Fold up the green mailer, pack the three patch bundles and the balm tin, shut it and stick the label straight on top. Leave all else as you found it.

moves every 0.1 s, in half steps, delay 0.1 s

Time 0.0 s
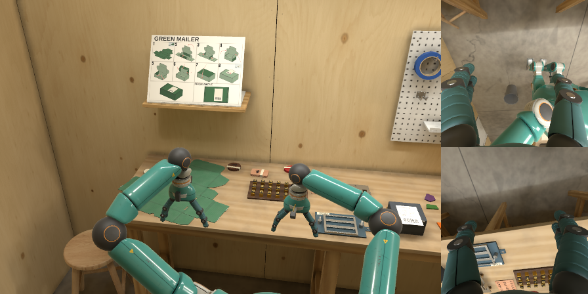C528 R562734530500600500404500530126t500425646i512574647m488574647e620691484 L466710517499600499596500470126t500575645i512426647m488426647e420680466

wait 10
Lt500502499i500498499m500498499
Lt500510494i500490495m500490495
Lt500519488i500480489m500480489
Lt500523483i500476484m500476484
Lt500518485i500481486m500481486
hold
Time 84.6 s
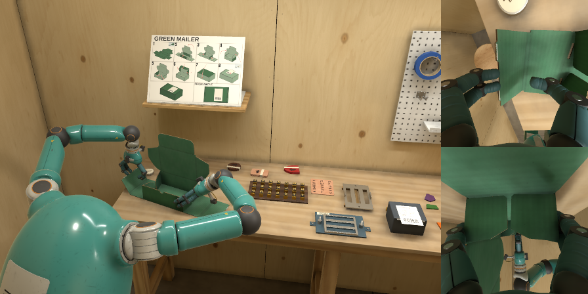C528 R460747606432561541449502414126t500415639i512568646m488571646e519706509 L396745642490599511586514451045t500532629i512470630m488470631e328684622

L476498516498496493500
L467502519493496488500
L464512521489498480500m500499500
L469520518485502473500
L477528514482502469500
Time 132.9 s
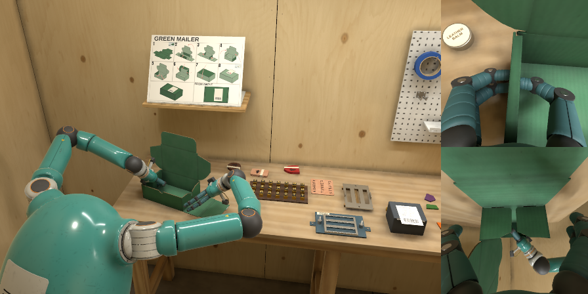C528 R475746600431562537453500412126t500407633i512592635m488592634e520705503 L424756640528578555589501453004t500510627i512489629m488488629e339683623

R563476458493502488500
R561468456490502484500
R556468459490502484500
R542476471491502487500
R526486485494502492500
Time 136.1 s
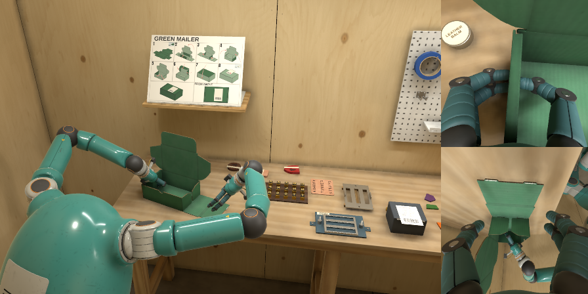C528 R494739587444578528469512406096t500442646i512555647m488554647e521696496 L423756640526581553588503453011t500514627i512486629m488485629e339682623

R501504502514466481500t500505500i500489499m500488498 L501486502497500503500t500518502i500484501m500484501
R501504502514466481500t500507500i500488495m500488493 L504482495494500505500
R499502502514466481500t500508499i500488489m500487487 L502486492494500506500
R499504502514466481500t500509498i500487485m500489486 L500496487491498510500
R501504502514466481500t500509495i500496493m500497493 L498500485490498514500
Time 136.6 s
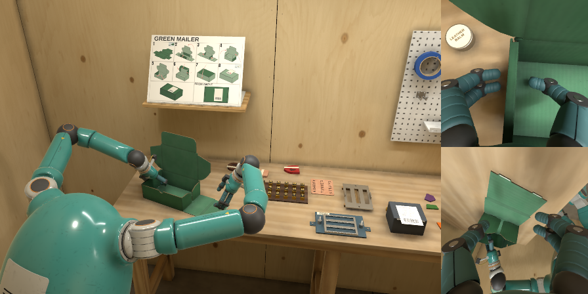C528 R494739588449583523500526404068t500451645i512537639m488535637e520697500 L423753639521585549588505453044t500531629i512470630m488470631e341680622

R501504502513466483500t500509492i500497494m500498496 L497502482489498515500
R499504502513466483500t500510488 L497504482489496515500
R499504502514466481500t500510492i500500499m500499500 L497506482490496514500
R499504502514466481500t500505500i500497499m500497498 L498506485490496512500
R500504500514466481500t500497503i500499500m500499500 L500508487490496512500
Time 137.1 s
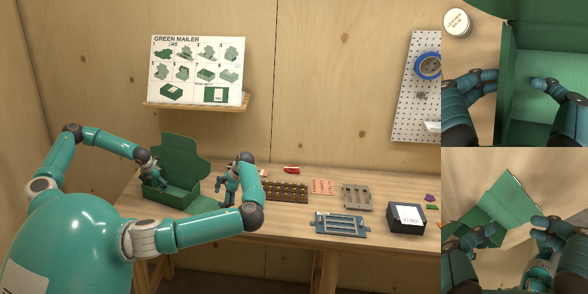C528 R494740588457588519536536414048t500467633i512532631m488531631e520697503 L422754634508591540588512455045t500532629i512470630m488469631e347679621

R500502500514466481500t500500496 L499512491e516496496
R499502502514466481500t500502497i500499499m500499500e499494502 L499516496497500503500e509500499
R499504502514464481500t500500497i500501500m500501500 L499512498499500502500
R499502502516466482500t500500498i500501500 L500508500
R500508500513468483500t500501497i500501500m500501500
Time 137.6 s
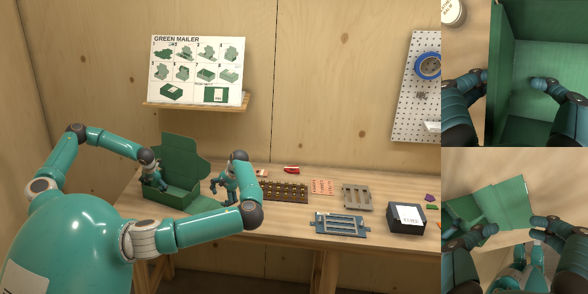C528 R495741589467593519568537437047t500467632i512531631m488530631e520696503 L422757632503593537588515456045t500532629i512470630m488469631e350679621

R500510500511470485500
R497522503509478490500t500501499
R497534503506488494500
R495542503
R495544503
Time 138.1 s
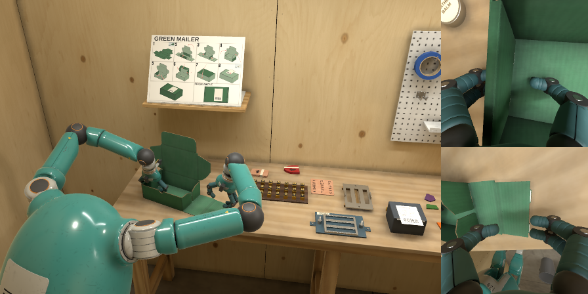C528 R494747589473594521583534455046t500468629i512531631m488531631e520699503 L422757632503593537588515456045t500532629i512470630m488469631e350679621

R495536503
R498522501
R500512500
R500504500
hold
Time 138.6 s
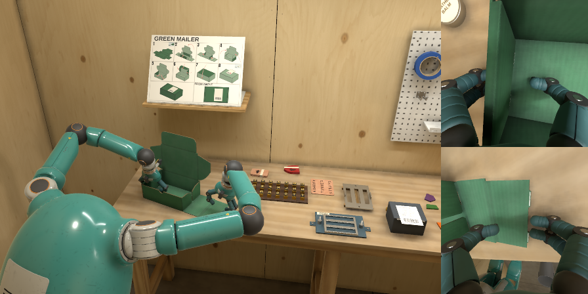C528 R493754590473594521582534455046t500468629i512531631m488531631e520701503 L422757632503593537588515456045t500532629i512470630m488469631e350679621

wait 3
R501498498
R499498498 L501500498
hold
R500500500
hold
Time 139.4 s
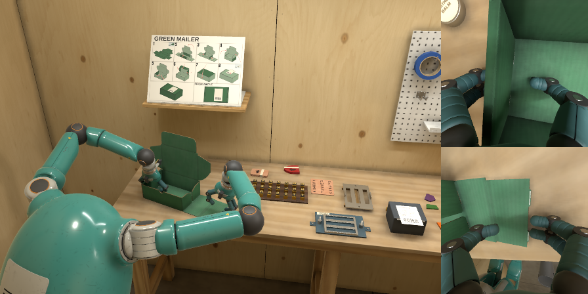C528 R493753589473594521582534455046t500468629i512531631m488531631e520701503 L422757632503593537588515456045t500532629i512470630m488469631e350679621

hold
L500504500
L500510500
L500514500
L498516501
L498520501
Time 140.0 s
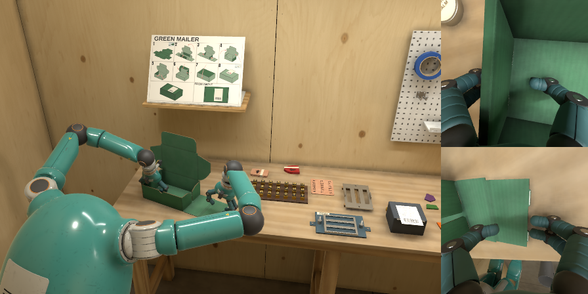C528 R493753589473594521582534455046t500468629i512531631m488531631e520701503 L422758632504593537589514456044t500530627i512470630m488469631e350680621

L496524501t500502503
L496526501t500503504
L493528502
L493530502t500505505
L493532502t500505506
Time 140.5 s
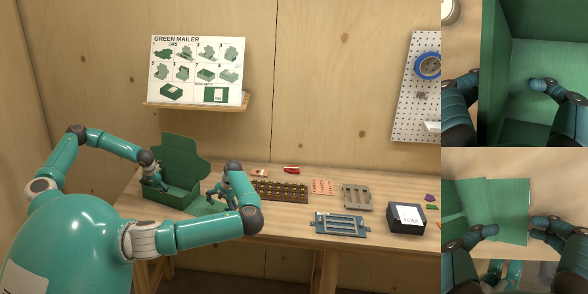C528 R493753589473594521582534455046t500468629i512531631m488531631e520701503 L423759632506593537589512455042t500529626i512470630m488469631e349681621

Lt500506506
Lt500507507
L493534502t500508507
Lt500508508
Lt500509508
Lt500510508
Lt500511508
R501504502
R501508502 Lt500511508
R501510502 Lt500512508
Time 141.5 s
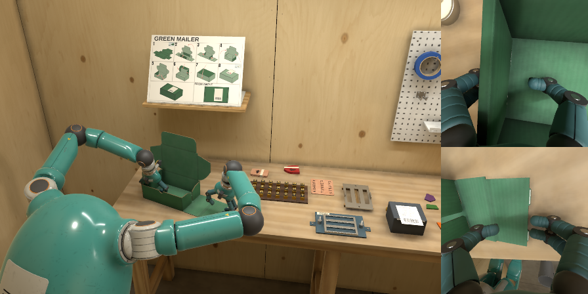C528 R493754589473594521582534455046t500468629i512531631m488531631e520701503 L423758632507593536589511455042t500529627i512470630m488469631e349681622

R501512502
R501512502
R501512504 Lt500512508
R501512504
R503512503 Lt500513508
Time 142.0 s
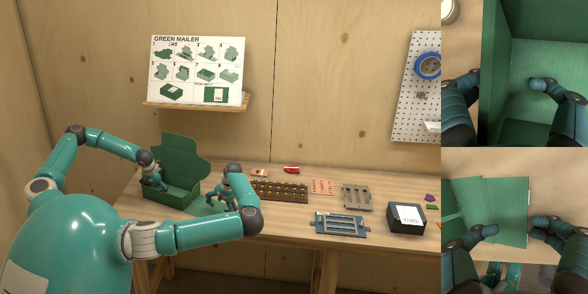C528 R493756589473594521582534455046t500468629i512531631m488531631e520702503 L423758632507593536589511455043t500529628i512470630m488469631e349681622

R503512503
R501502502
Lt500513508
hold
Lt500514508
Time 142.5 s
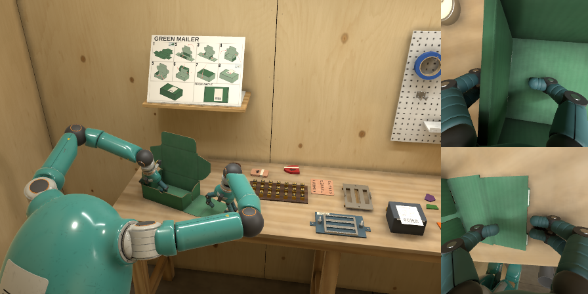C528 R493757589473594521583534455046t500468629i512531630m488530630e520702503 L423758632507593537589511455043t500530628i512470630m488469631e348681622

Rm500501501
Lt500514508
hold
R500506508 Lt500515508
R494508513 L495536503t500515509
R490508514m500502501
R488508513
R488508513 L495536503t500516508
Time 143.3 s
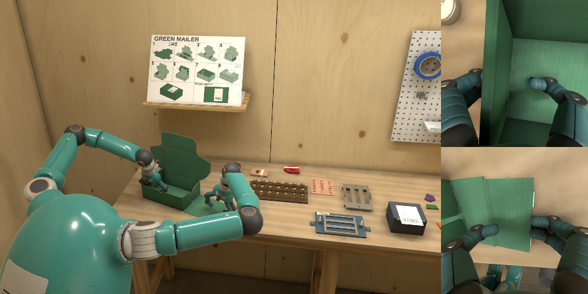C528 R491757591474594521583533454048t500468629i512533630m488533630e520703505 L422758632507593537589511455044t500530629i512470630m488469631e348681622

R488508511
Ri500497500 L498536501
R491510510m500497501 Lt500517508
Ri500495500m500496501
R491510508501498504500i500494500
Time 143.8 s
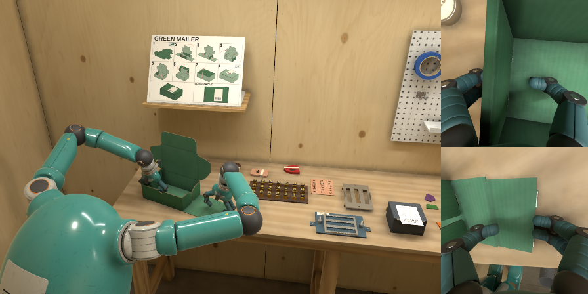C528 R491756591474594521583533454050t500468629i512535631m488535630e520703506 L422758632507593537589511455044t500531629i512470630m488469631e348681622

R491508508m500495501 Lt500518507
R491506508i500493499m500494501 L498536501
R491504508i500492499m500493501 Lt500518507
R493502508 L498534501t500519507
R491500508i500491499m500492501
R491498508i500491498m500492500
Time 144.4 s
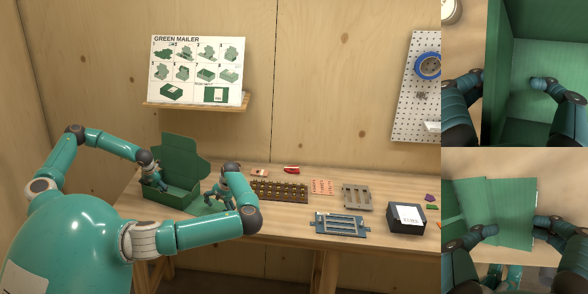C528 R491756591474594520583533454049t500468629i512534632m488534632e520703505 L422758632507593537589511455045t500531629i512470630m488469631e348680622

R491496510499498498500i500490497m500491499
R488494511495498490500
R488490511493500488500i500490496m500490498 Lt500519507
R486484510493500488500i500489496
R486482512492500485500
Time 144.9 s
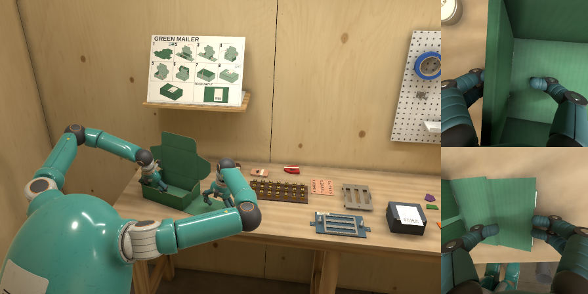C528 R491753591484598515586521453047t500468629i512532631m488532632e518700509 L422758632507593537589511455045t500532629i512470630m488469631e348680622

R483482514490498484500m500490497
R483482514491498483500i500497499
R483482514491500483500i500505501
R483484514489500482500i500507502m500488496
R481484515489500482500
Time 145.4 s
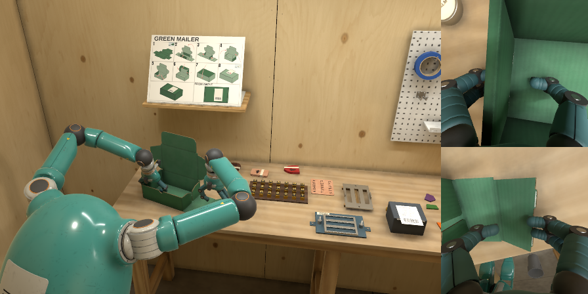C528 R488748592500600506588503452045t500468629i512528629m488532631e514696519 L422758632507593537589511455045t500532629i512470630m488469631e348680622

R478484516489500480500 Lt500518506
R478488516487500479500m500490497
R483494514490500484500
R493500508
L500534500
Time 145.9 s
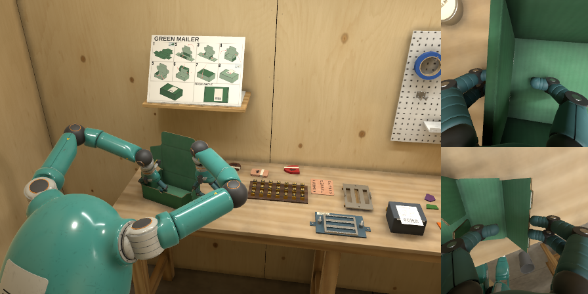C528 R485744594515599497587486453044t500468629i512530630m488527629e509693529 L422758632507593537589511455046t500533629i512470630m488469631e348680622

Rm500496499
R503502503m500497500 Lt500517506
R506502502m500498500 Lt500516506
R511502497500502500500m500504501
R519504491503504505500m500506502
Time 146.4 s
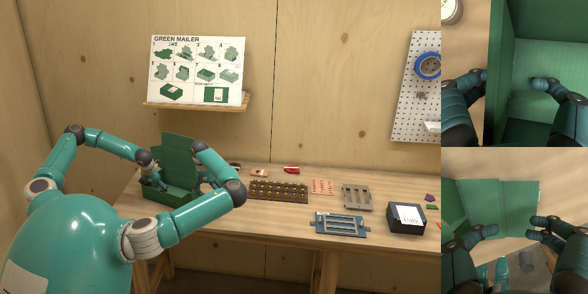C528 R486744594515599497587486452043t500468629i512530630m488525629e509693528 L422758632507593537589511455046t500533629i512470630m488469631e348680622

R529504488507504511500m500506501
R534512485511502518500m500504501 Lt500515507
R533520487513500525500
R526530489516498530500
R519534491518498531500 Lt500515507
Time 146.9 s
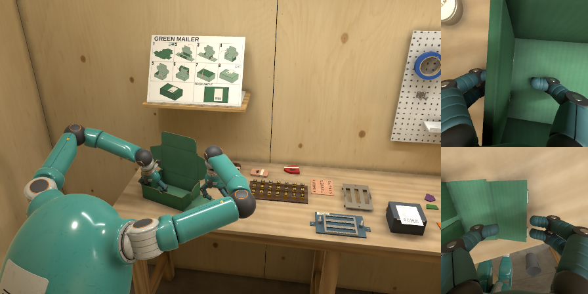C528 R492748590496600508587508451046t500468629i512530630m488531630e517697514 L422758632507593537589511455046t500533628i512470630m488469631e348680622

R514538496516498530500 Lt500514507
R506538502516498530500
R495532509515498526500
R486520512513498521500
R478506516510500514500
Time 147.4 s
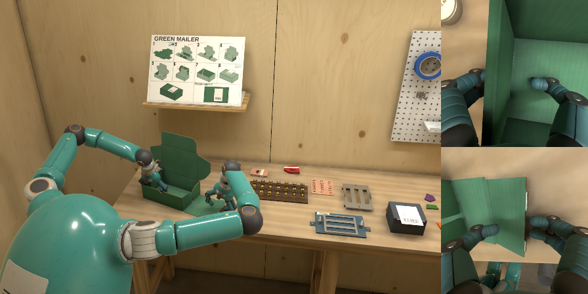C528 R491755591470593523582537456046t500468629i512530630m488531631e520703504 L422758632507593537589511455046t500532629i512470630m488469631e348680622

R474496517508500509500 Lt500514507
R470482516510498503500
R471472514515498498500
R470462516518500495500
R468456517517500493500
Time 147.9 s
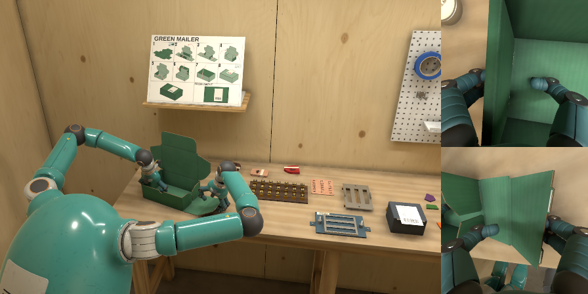C528 R483749594470589533582542461046t500468629i512531630m488531631e520702503 L422758632507593537589511455045t500532629i512470630m488469631e348680622

R464454522516500495500 Lt500514507
R458456527515498498500i500499500
R455458530516496503500e494486519
R454460534519496508500i500498500
R456464535519494514500
